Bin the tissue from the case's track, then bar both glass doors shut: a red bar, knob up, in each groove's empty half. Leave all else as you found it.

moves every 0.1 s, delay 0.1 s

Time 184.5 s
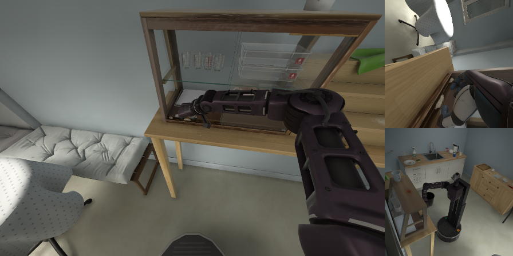C545 R494603369505583556400500510024t513514591i513564592m506536563r492534555l482533550e566546306 E500545

R498506512508507501500e497511502
Re499507501
hold
hold
hold
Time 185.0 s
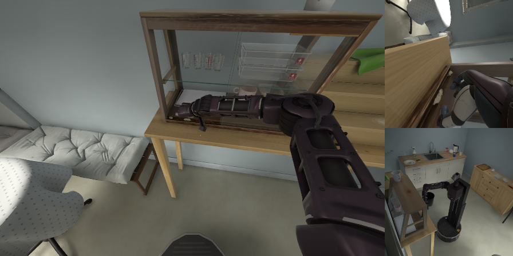C545 R494604373509578562402497517024t513514591i513564592m506536563r492534555l482533550e564549306 E500545

R501507500
R503514500
R503514500
R501510499
hold
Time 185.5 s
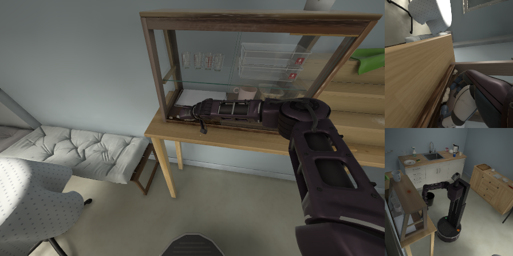C545 R495609373509577563402497517023t513514590i513564592m506536563r492534555l482533550e565552306 E500545

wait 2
Rt501500500
hold
Rt502511500i501488500
R498500500
Ri501489500
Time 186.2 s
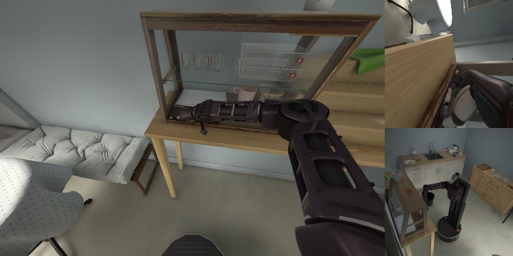C545 R495610373509577563402498517021t512515590i514562592m506536563r492534555l482533550e565553306 E500545

R497500500t502506500
Rt501506500
Rt501497499i501496498m500500499
R498501499t500499499i501494498m500500498r500500498l500500498
Ri501493498m500500497
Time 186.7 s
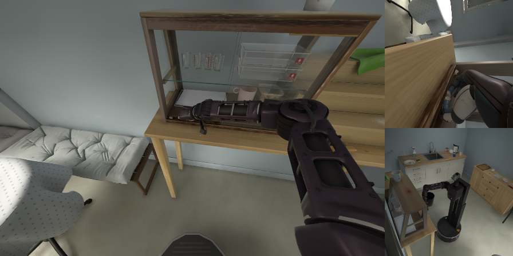C545 R495609373509578563402497517008t514524591i515553592m506536562r492534555l482533550e564553307 E500545

Ri501495499m500500497r500500498
Rt501502499i501495498m500500497r500500498l501500498
Rt501503499r500500498
Rm500500498r500500498l501501498
Rr500501498
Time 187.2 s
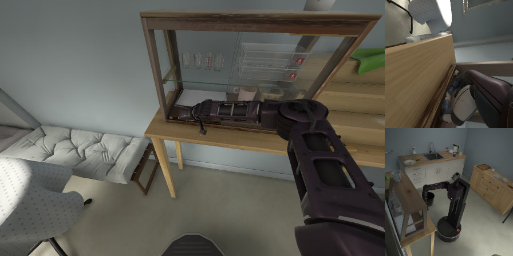C545 R494610373509577563402497517006t514524590i516548591m506536558r492534551l483533546e564553307 E500545

Ri500496499m500501498l500501499
hold
Rt501502499l500500499
hold
Ri501496499
hold
Rt500501500
Ri500498500m500500501l500500501
Rm500500502r500500501
R501501499r500499502l500500502
R503500499m500500502
R506499499i500498500m500500502r500499502l500499502
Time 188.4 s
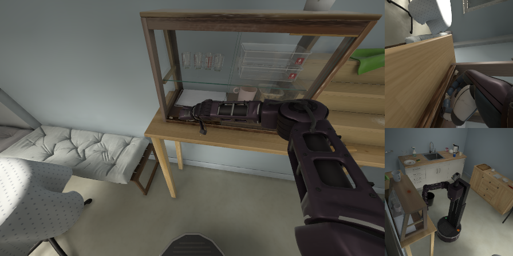C545 R495609373509577563402497517004t514525590i516546591m506537557r492534551l482534546e565553307 E500545

R508499498t501500500m500500502
R508498498
R508497499m499500502r500500501
R508496499l501500501
R507495498r500500501
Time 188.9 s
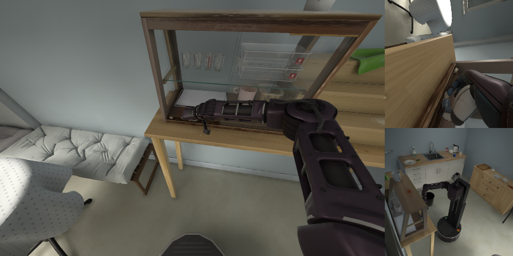C545 R498609373509578563402497517004t515525590i515547592m505537560r492534553l482533548e567552305 E500545

R505494496
R501492494
R498492489498498500500
R496495482495495499500
R496499479491492499500t499503500i499506500m500500502r500500502l500500501
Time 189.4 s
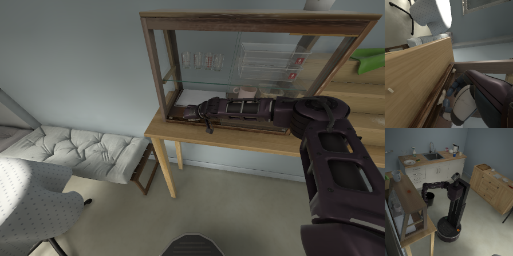C545 R500606369508579561401498516003t515525590i516545592m505537560r492534554l482533549e570550304 E500545

R496501481489491499500
R497502485489490499500t500502500i500504500l500500501
R497503489488489498500i500502500e499506501
R497504490487489499500e500517502
R497505490486488499500e496520504
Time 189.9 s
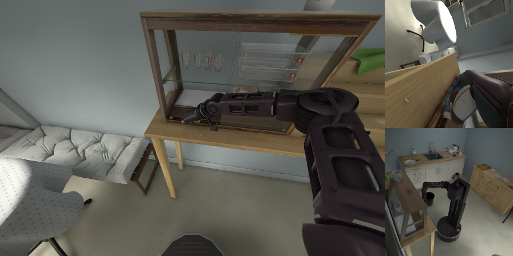C545 R498607362501589546400502499004t515528590i515550592m505537562r492534556l482533550e570545304 E500545

R497505490487488499500
R497505490487487499500
R497506491489490499500
R498509492
R498509494
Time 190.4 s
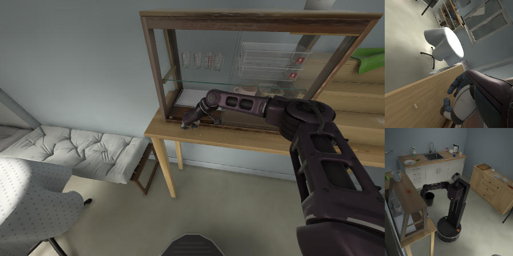C545 R497610356495596526402500480004t515528590i515551592m505537562r492534556l482533550e567553306 E500545

R499505496500500500500
hold
hold
hold
R500494504505504500500t499488500i498512500
R501489509510508501500t498484501i498516500
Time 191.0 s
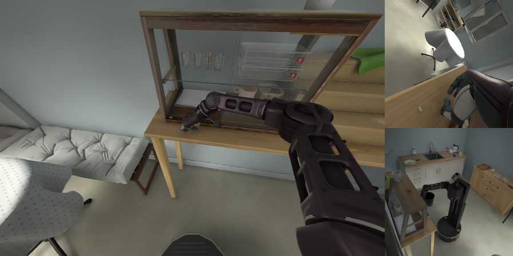C545 R497612355495597525402500479004t515528590i515551592m505537562r492534556l482533550e567555306 E500545

R502486511512511501500
R501485511512511501500t499493500
R501485511512511501500e502475497
R501486512512511501500
R500489512512511501500
